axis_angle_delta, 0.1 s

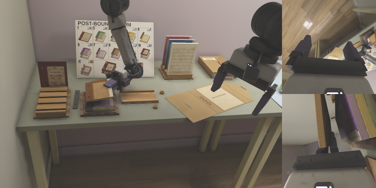R 196 -340 86, 97 -21 -11, -9 11 -99, 9. L 473 182 389, 9 -14 -99, -24 -96 12, 94. Base. Camera 1021 177 693, -77 -33 -54, -45 89 9

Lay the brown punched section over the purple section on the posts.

right position: -0.1 0.1 -0.7; rotation: -0.70 -0.71 -0.05 0.4; gripper: 0.6
left position: 0.0 0.0 0.0
